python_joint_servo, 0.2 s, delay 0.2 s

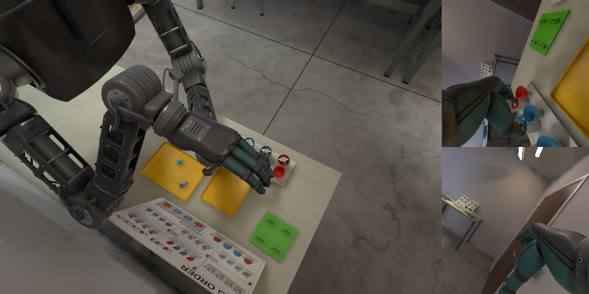R joints 48 13 -26 121 3 -98 30, 587 -119 521, 50 1 -87, 87 0 50, 96, tips 15 -12 123, 21 106 124, 4 106 125, -13 107 122. L joints 21 -1 -45 81 -37 -91 29, 531 88 95, -1 63 -78, -100 -1 0, 33, tips 15 -13 124, 15 -80 125, 7 -43 74, -10 -40 66. Torso joints 468. Base. Camera 691 -287 995, -29 35 -89, 84 53 -7
right.servo_j([0.839, 0.228, -0.462, 2.105, 0.055, -1.707, 0.518])
right.gripper.move(0.096)
right.move_thumb(0.015, -0.012, 0.123)
right.move_index(0.021, 0.106, 0.124)
right.move_middle(0.004, 0.106, 0.125)
right.move_ring(-0.013, 0.107, 0.122)
left.servo_j([0.358, -0.018, -0.786, 1.421, -0.653, -1.581, 0.500])
left.gripper.move(0.033)
left.move_thumb(0.015, -0.013, 0.124)
left.move_index(0.015, -0.080, 0.125)
left.move_middle(0.007, -0.043, 0.074)
left.move_ring(-0.010, -0.040, 0.066)
torso.move(0.468)
base.move(0.000, 0.000, 0.000)

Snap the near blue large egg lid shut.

left.servo_j([0.349, -0.007, -0.782, 1.417, -0.643, -1.559, 0.502])
left.move_middle(0.007, -0.044, 0.073)
